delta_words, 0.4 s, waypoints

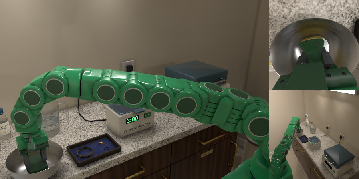R -352 594 741, 0 100 0, 84 0 54, 46. Camera 628, 0 38 93, 100 0 0

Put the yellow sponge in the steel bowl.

R right 1 down 10 tipaway 0 close 3
